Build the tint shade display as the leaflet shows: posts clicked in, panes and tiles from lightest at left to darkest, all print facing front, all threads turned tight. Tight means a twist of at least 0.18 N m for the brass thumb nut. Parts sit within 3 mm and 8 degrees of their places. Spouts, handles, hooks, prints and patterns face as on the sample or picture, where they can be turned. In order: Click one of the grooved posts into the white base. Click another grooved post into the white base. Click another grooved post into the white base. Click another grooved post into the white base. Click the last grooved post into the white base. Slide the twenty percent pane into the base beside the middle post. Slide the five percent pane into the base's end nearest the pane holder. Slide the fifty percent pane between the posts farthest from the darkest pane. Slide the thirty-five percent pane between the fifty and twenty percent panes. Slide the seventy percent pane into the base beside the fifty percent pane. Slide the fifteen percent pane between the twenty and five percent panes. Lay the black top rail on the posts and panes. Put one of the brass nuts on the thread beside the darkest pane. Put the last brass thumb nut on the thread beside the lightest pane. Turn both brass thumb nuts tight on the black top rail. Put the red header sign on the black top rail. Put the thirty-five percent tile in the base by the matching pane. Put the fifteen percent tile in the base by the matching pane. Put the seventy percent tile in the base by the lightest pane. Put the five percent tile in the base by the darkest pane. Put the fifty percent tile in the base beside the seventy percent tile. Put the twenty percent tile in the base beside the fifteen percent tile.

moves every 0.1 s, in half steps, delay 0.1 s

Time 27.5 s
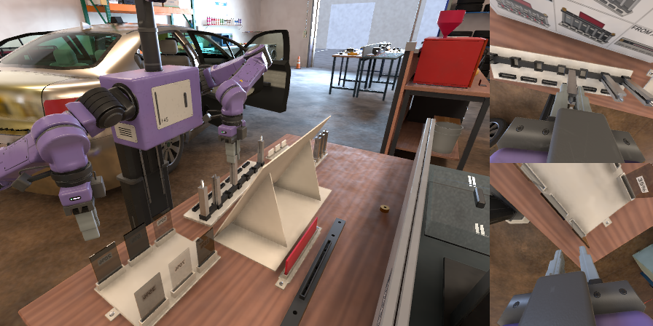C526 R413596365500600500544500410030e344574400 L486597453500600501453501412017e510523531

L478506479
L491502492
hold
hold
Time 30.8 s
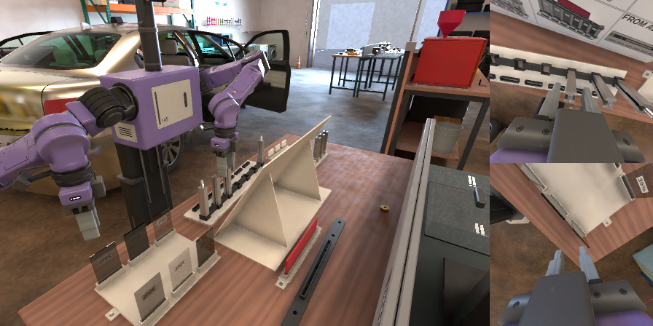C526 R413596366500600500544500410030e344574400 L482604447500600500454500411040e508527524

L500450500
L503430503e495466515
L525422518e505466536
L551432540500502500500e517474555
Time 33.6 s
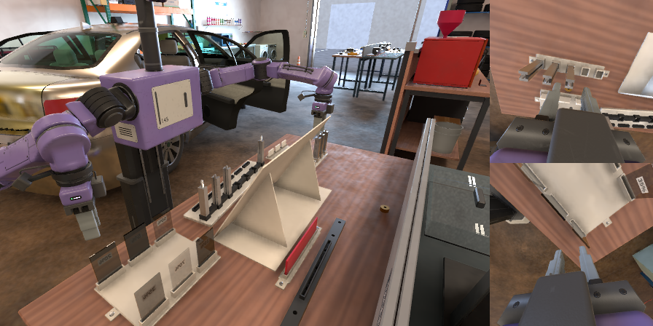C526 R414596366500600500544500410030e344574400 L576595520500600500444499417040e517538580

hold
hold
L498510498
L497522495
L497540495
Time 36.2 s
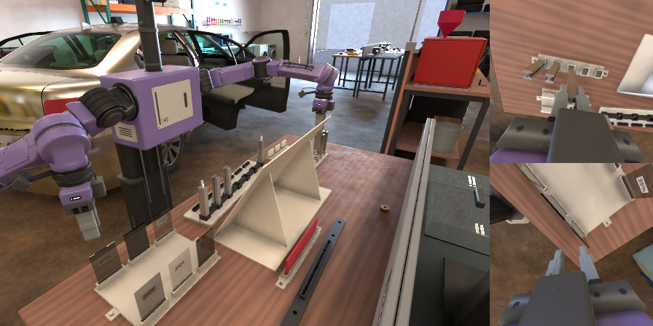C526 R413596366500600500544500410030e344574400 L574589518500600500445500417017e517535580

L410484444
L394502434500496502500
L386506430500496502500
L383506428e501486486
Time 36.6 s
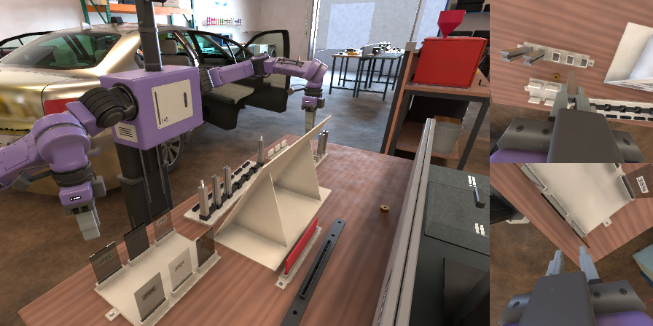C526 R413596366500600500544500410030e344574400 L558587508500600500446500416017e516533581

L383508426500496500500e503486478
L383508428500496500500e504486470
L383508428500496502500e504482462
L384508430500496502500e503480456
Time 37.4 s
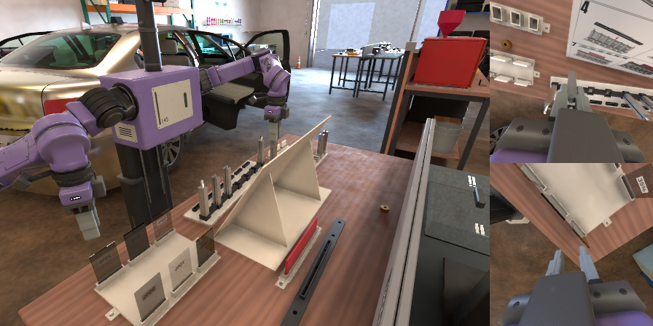C526 R413596366500600500544500410030e344574400 L523590485500600500450501413017e517528570

L387518428500496502500
L386524430e492486414
L390528433498498502500e490492414
L399530439498498500500e488498415
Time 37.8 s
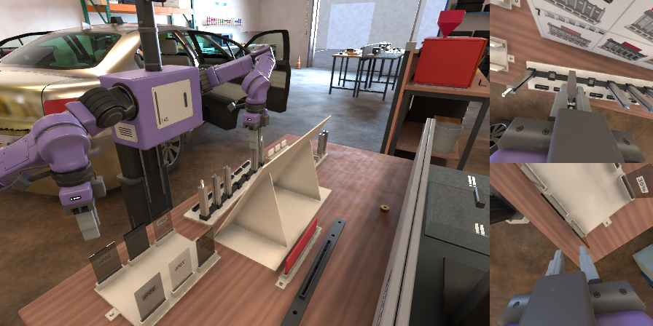C526 R413596366500600500544500410030e344574400 L504593473500600501452501412017e516524556

L411526446498496500500e486500423
L435520459
L455514474
L476508487
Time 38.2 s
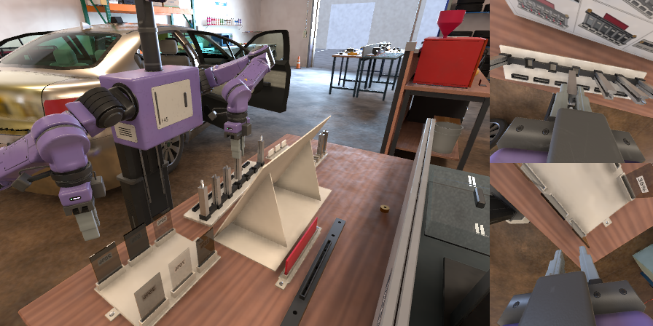C526 R413596366500600500544500410030e344574400 L490597464501600500453501412017e514524543

hold
hold
hold
hold
L509500498500500502500
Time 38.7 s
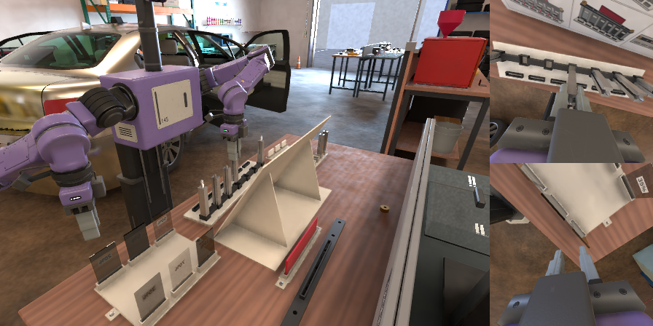C526 R413596366500600500544500410030e344574400 L488598463500600500454500411017e514524541

L517504496
L517506496
L511510498
L502512498
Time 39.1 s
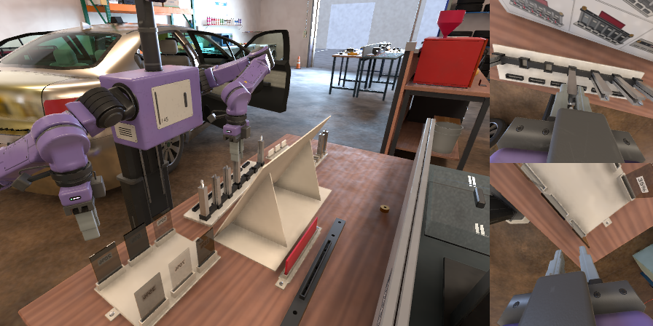C526 R413596366500600500544500410030e344574400 L490599463499600500454499411017e514525541

L500516500
L498520500
L500526502
L500532502e507522497
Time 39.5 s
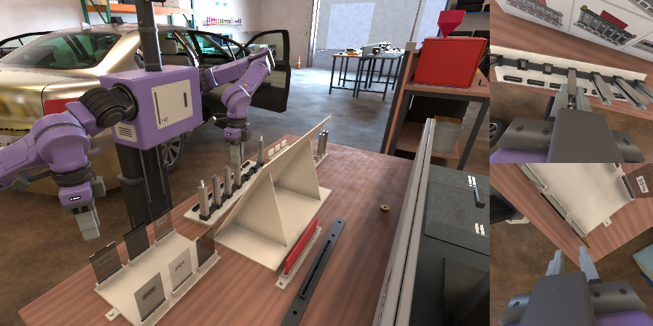C526 R413596366500600500544500410030e344574400 L490602462500600500454499411017e514526540

L500536502
L500538500
L502542502
L502544502
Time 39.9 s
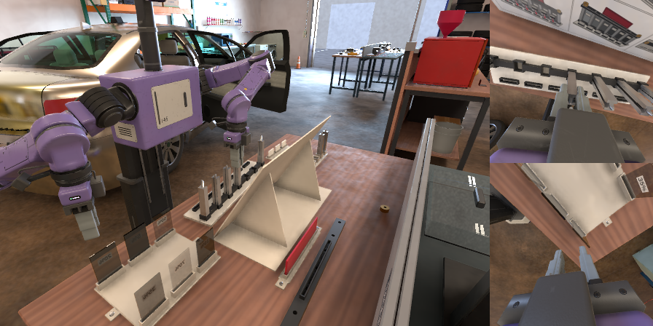C526 R413596366500600500544500410030e344574400 L490605462500600499454499411017e515528540

L502540502
L502520502
L502498502e501498506
L500492502e500498502
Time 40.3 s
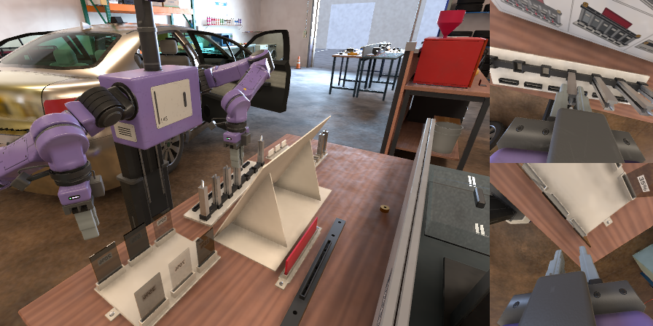C526 R413596366500600500544500410030e344574400 L490605462500600499454499411017e515528540

L500492502502500500500
hold
hold
hold
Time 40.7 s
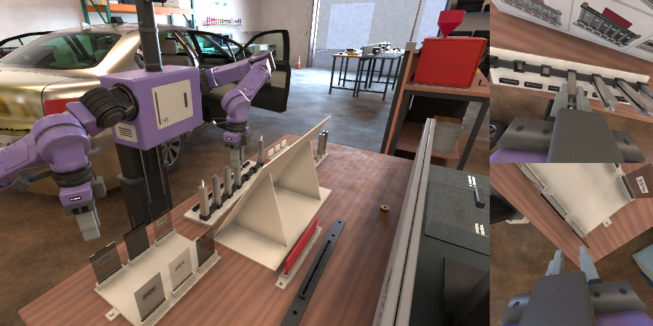C526 R414596366500600500544500410030e344574400 L490605462500600499453499411017e515528540

hold
L500492500502500500523
hold
hold
L500502502
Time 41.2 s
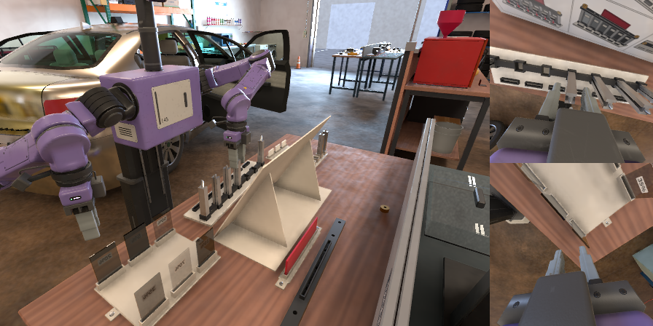C526 R413596366500600500544500410030e344574400 L490604462500600500454500411040e515527540

L500496502
L500484502
L500460502
L500432500e491468512
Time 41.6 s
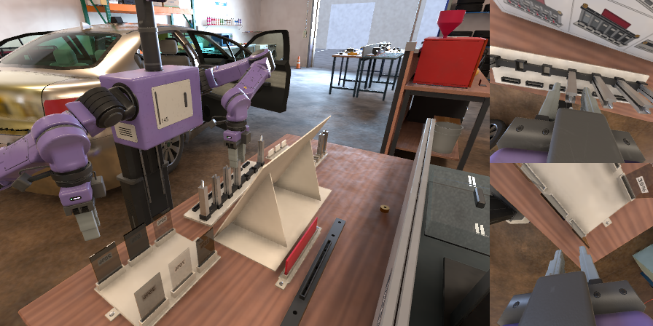C526 R413596366500600500544500410030e344574400 L491602462500600500453500411040e514526540

L516420512e494466527
L545424530500502500500e503476554
L578446554500504500500e512490576
L601470571e519510592
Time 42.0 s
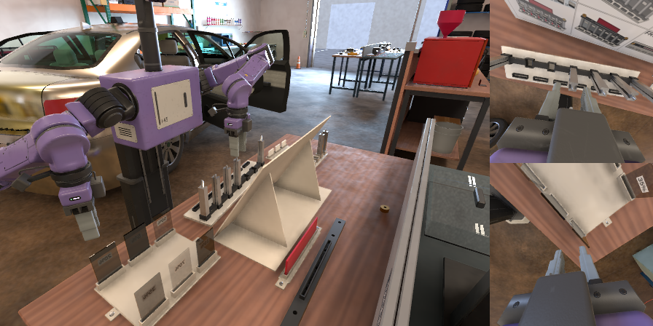C526 R413596365500600500544500410030e344574400 L494590465500600500453500412040e514521547

L613488582500504500500
L617500585502504500500
L617502583502504500500e507524590
L617500583502504500500e504530585
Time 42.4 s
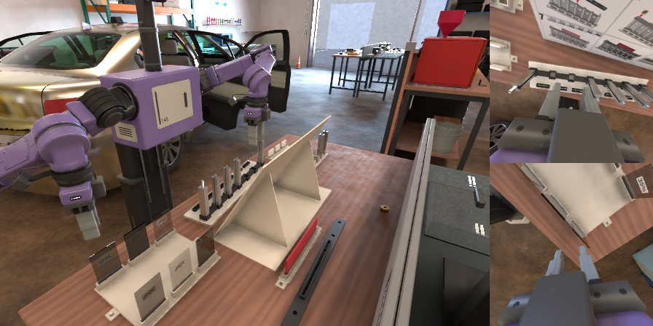C526 R414596366500600500544500410030e344574400 L512588478500600499451499413040e516525563

L617500583e501532578
L617500585500504498500e497528571
L617502585e495524562
L615502584e494524554
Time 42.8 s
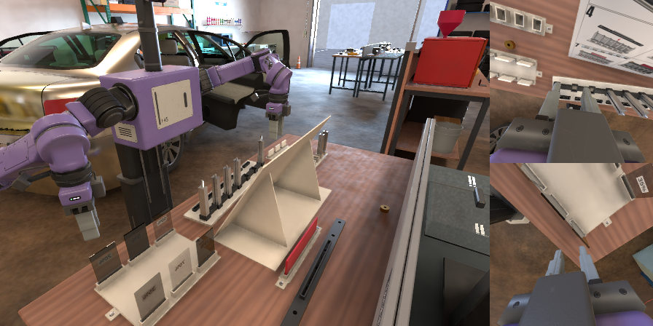C526 R413596366500600500544500410030e344574400 L529588490500600500449499414040e517529573

L615500584502504500500e494524546
L617502583e494522538
L617504583500506500500e496522528
L617510583500504498500e497522522
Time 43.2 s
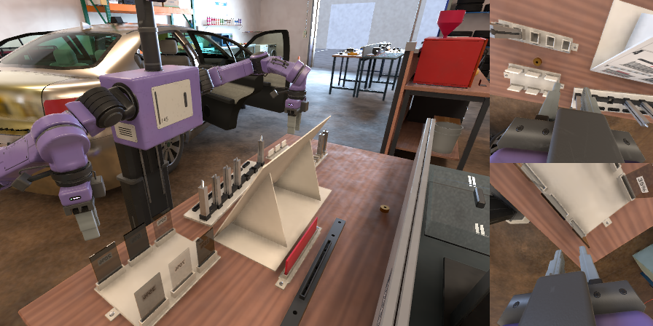C526 R413596366500600500544500410030e344574400 L548588504499600500448499415040e515533582

L615514582500504498500e502522511
L615522582e503524503
L608526579500502498500e507524495
L599530571500502498500
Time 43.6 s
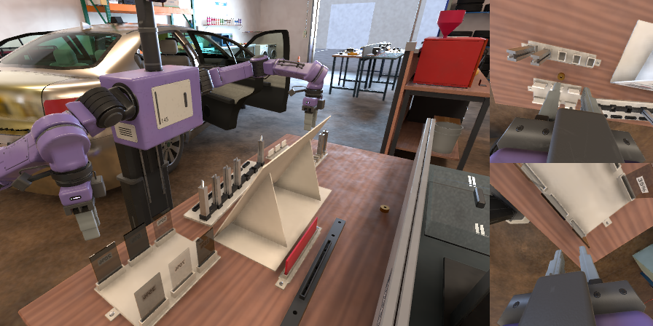C526 R413596366500600500544500410030e344574400 L569591520499600500445499416040e516537584

L580528556500502498500
L559522539
L536514524
hold
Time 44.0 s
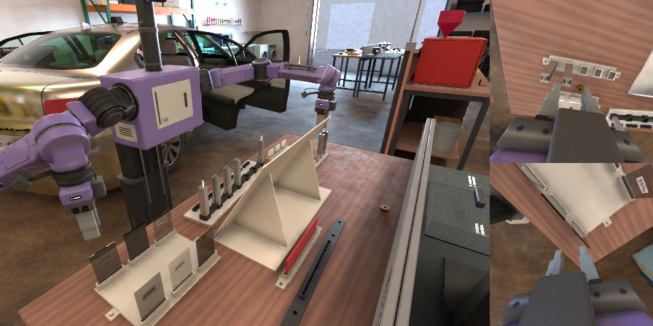C526 R414596366500600500544500410030e344574400 L582595529499600500445500417040e517540582

hold
hold
hold
L498512498
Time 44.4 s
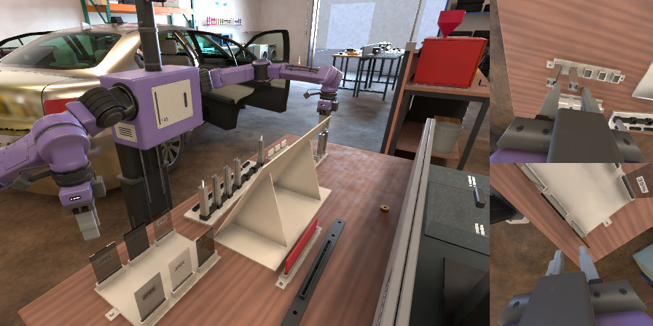C526 R413596366500600500544500410030e344574400 L583595530500600500445500417040e517540581

L499524496
L497540495
L495550493
L497550495
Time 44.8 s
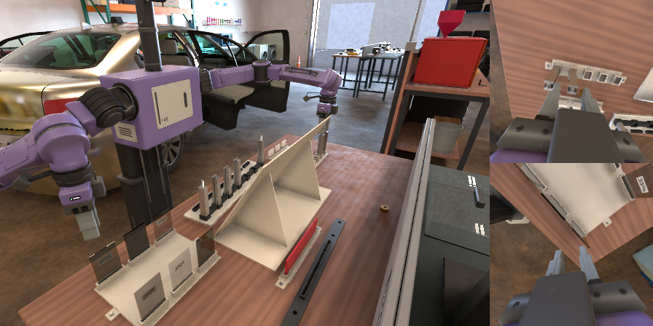C526 R413596366500600500544500410030e344574400 L583601529500600500445500417040e517541581

L497542497
L500526500
hold
hold
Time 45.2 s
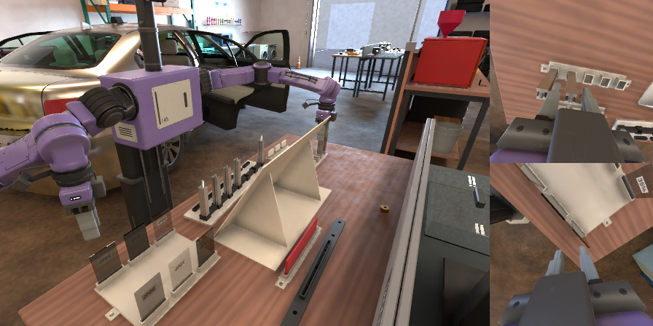C526 R413596366500600500544500410030e344574400 L583606529500600500445500417040e517543581

hold
L500500500500500500460
hold
hold
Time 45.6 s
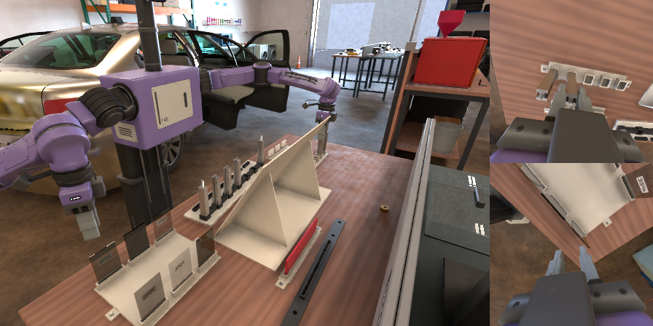C526 R413596366500600500544500410030e344574400 L583606529500600500445500417017e517543581

hold
L500498500
L500488500e500504502
L500474500
L500456500
L498438500
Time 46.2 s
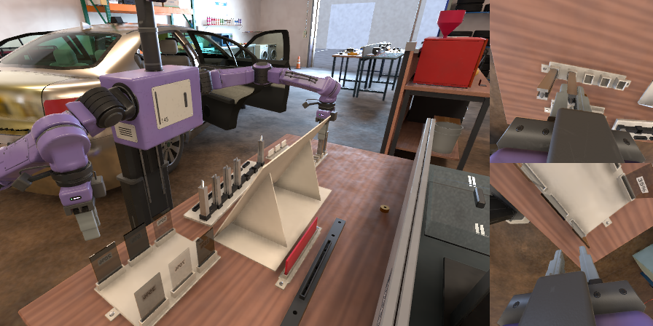C526 R413596366500600500544500410030e344574400 L583605529500600500445500417017e517543581

L498424500
L493418496
L474430486
L449448473
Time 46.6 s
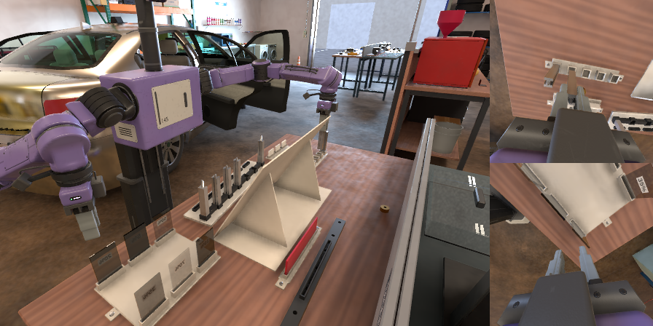C526 R413596366500600500544500410030e344574400 L582592529500600500445500417017e516538582

L420474456500498500500e488486526
L396492443e491494525
L381506433500496502500e491496521
L376510430500494502500e496494509
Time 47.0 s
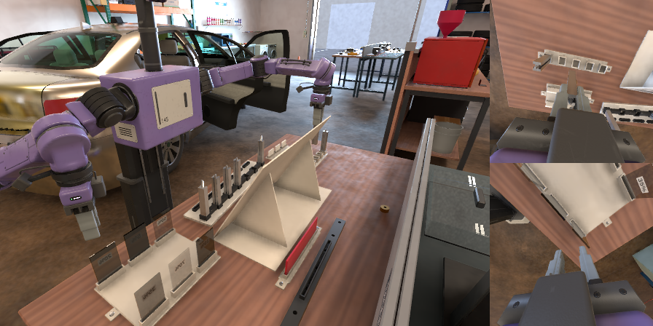C526 R413596366500600500544500410030e344574400 L570588521501600500445501416017e515536586

L376514428
L374514428500496502500
L374516428500496502500
L374514428500494502500e506486475
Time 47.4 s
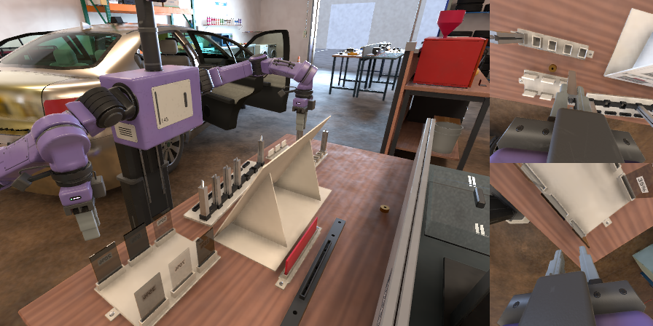C526 R413596366500600500544500410030e344574400 L552590511501600500448501415017e514534586

L376514428e508484465
L376514430500496502500e509486457
L376516430500496502500e511484451
L374516430500496500500e511482439
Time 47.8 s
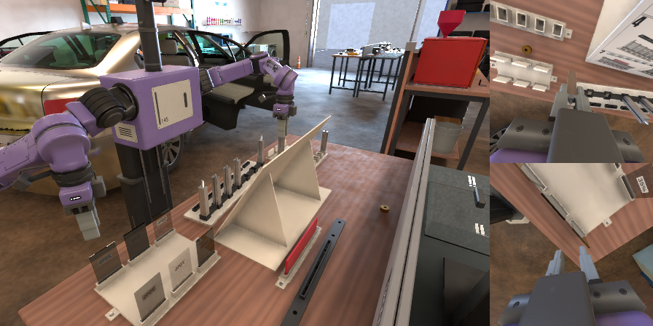C526 R413596366500600500544500410030e344574400 L532592499500600500450500413017e515531581

L376520430500496500500e509480428
L378522433e507482422
L389522437498496502500e504486423
L402520444e502488427
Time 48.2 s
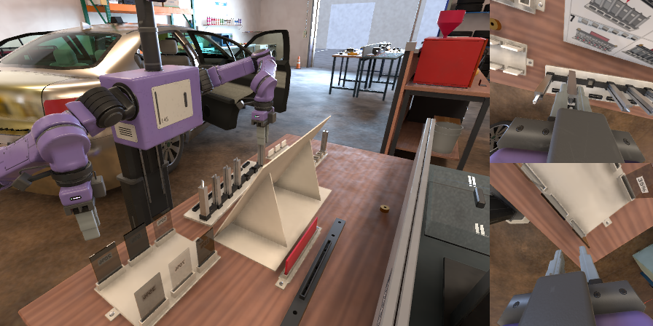C526 R413596366500600500544500410030e344574400 L509595486501600501452501412017e517528567

L425516457e500492443
L449512471e499496457
L473506484
L489502494500500500500
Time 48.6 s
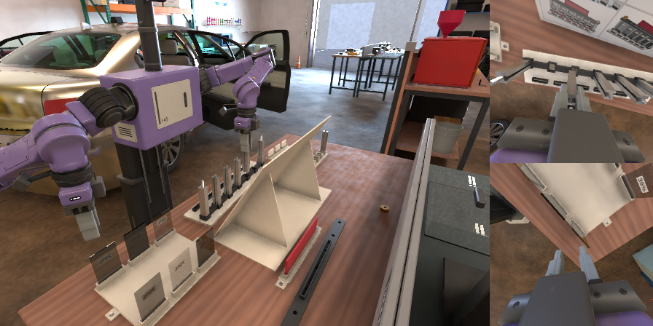C526 R413596366500600500544500410030e344574400 L498598479500600500453500412017e517527559

hold
hold
hold
L507500497
L513502495
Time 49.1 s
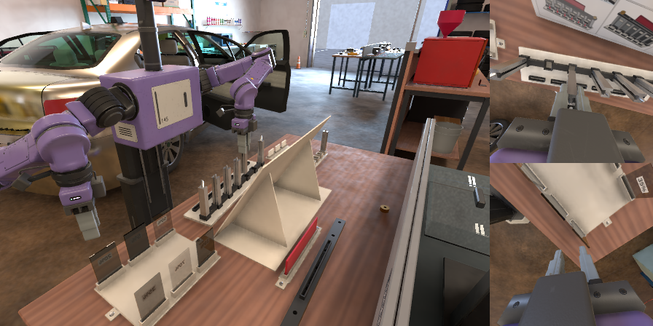C526 R413596366500600500544500410030e344574400 L497598478500600500453500412017e517526558

L513506495
L509510498
L502514498
L500516500
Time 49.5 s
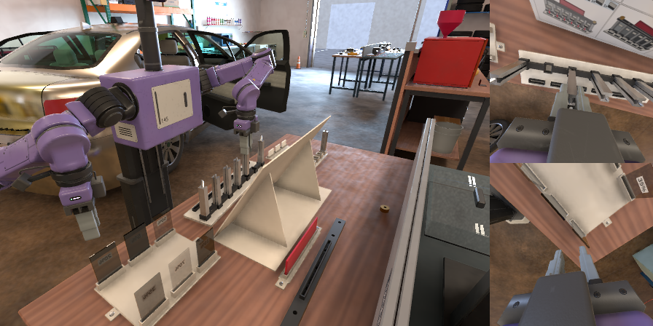C526 R413596366500600500544500410030e344574400 L498600477500600500453500412017e518527557

L500520500
L500526500
L500532500e505522495
L500536500
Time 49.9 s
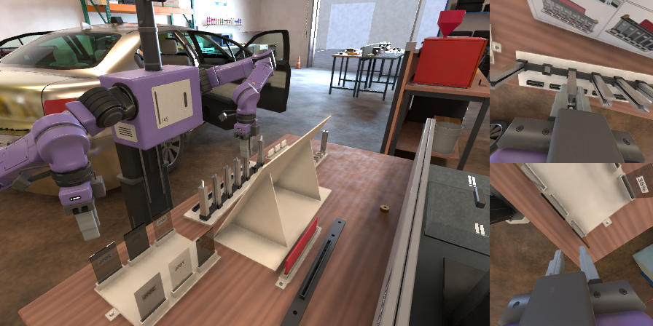C526 R413596366500600500544500410030e344574400 L498603477500600500453500412017e518528557

L500538502
L500542502
L500544502
L500540502
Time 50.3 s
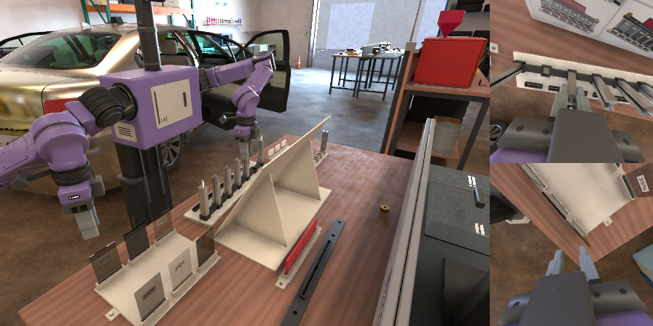C526 R413596366500600500544500410030e344574400 L498605477501600499453500412017e518530556

L500518502
L500496502e500500502
L500492502
L500490502
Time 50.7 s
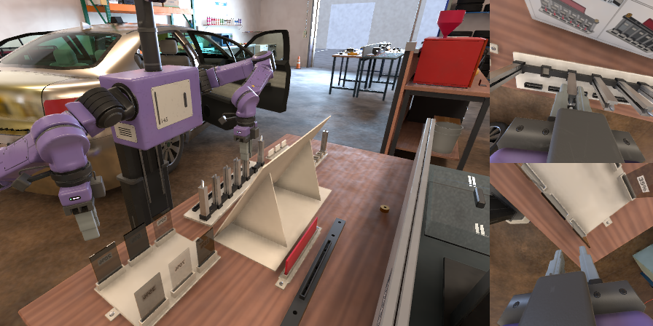C526 R413596366500600500544500410030e344574400 L498605477501600499453500412017e518530557

hold
hold
hold
hold
L500492502502500502523
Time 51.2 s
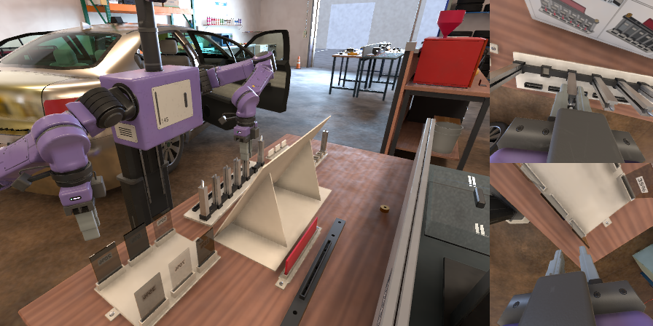C526 R414596366500600500544500410030e344574400 L498605477501600499453500412017e518530557

hold
hold
L498500502
L498496500
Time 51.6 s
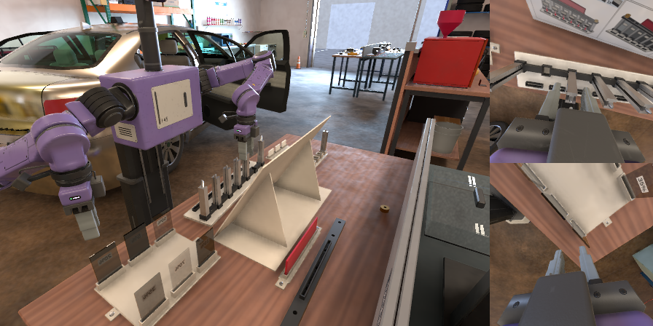C526 R413596366500600500544500410030e344574400 L498604477500600499453500412040e518530557

L500486500
L500464502
L500436502e490470508
L515428514e490470527
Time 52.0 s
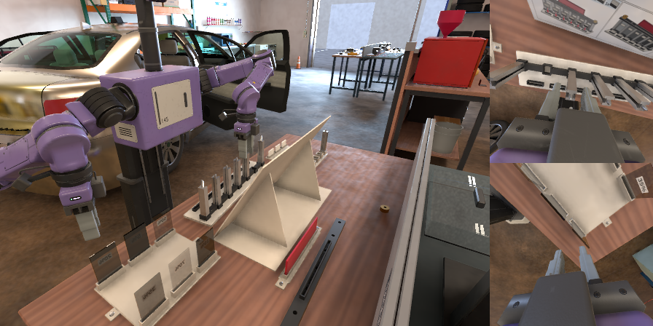C526 R413596366500600500544500410030e344574400 L498601477500600500453500412040e518528557

L548438533e495486552
L582460555500502500500e498504573
L606482568500504500500e500520586
L615494576500506500500e496524583
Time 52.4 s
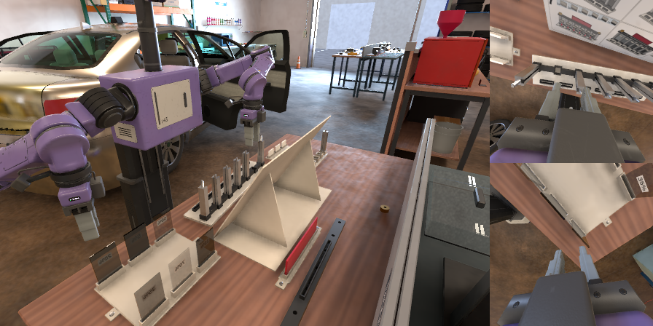C526 R413596366500600500544500410030e344574400 L509591484500600499452499412040e517526568

L616500578e493526578
L614500578502504500500e492530574
L615500576
L615500576502504498500
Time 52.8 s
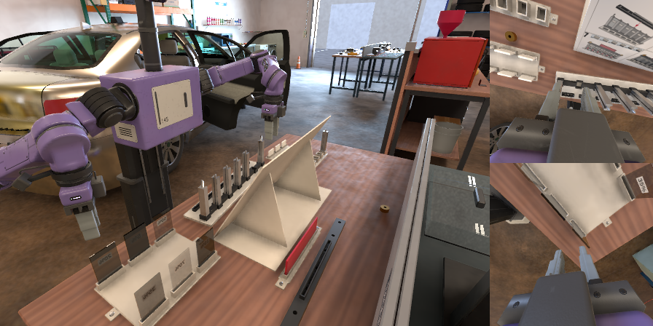C526 R413596366500600500544500410030e344574400 L527590497499600499450499413040e515531581

L616500576
L616500578e492524537
L616500578500502500500
L616500578500502500500
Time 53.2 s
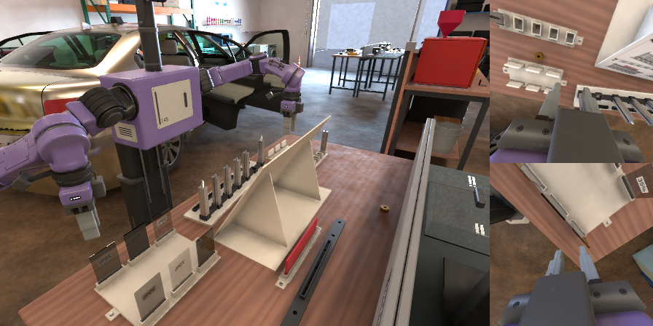C526 R413596366500600500544500410030e344574400 L547590510500600500449500414040e514535588

L616500576500504500500
L616500576500504498500
L615500576500504498500e505512495
L615502576500504498500e509516488
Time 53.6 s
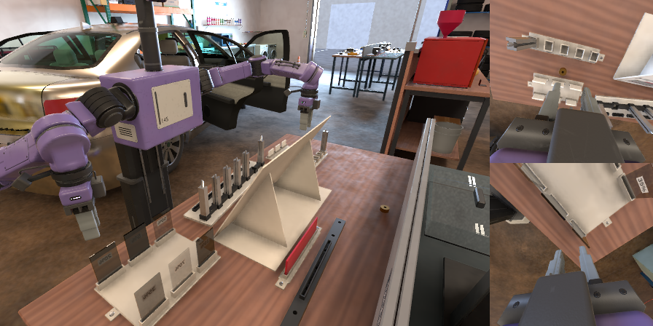C526 R413596366500600500544500410030e344574400 L563590522499600500447499415040e513536589

L615502574500504498500e513516476
L609508571500504498500e515514468
L599514564500504498500e519514461
L575522549
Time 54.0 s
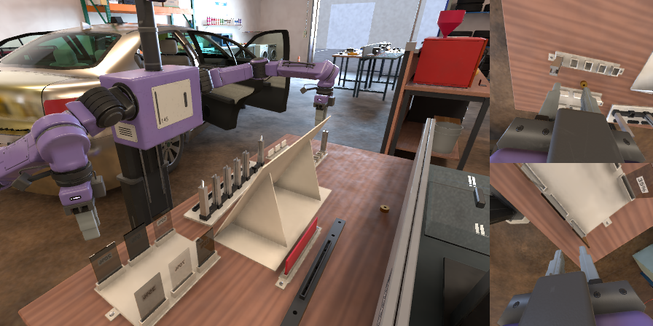C526 R413596366500600500544500410030e344574400 L582591534499600500445499416040e515538586

L549526531
L524524513
hold
L502506500
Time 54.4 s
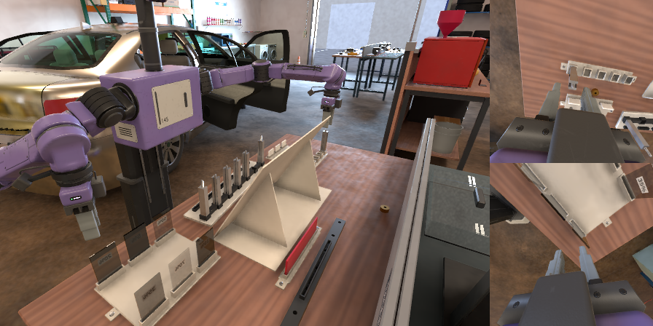C526 R413596366500600500544500410030e344574400 L590595540500600500444499417040e517541582

hold
hold
L498510498
L499522496
L497540493
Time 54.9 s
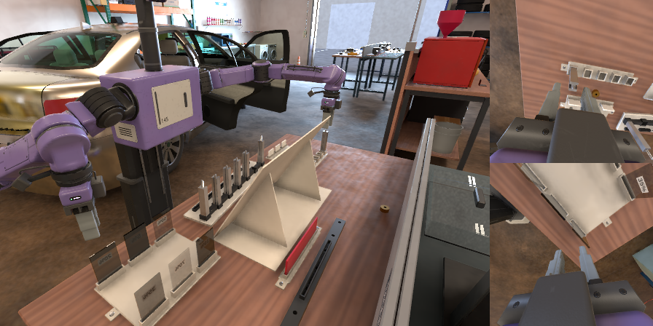C526 R413596366500600500544500410030e344574400 L590596540500600500444500417040e517541582

L495550493
L497550495
L498542498
L498526500
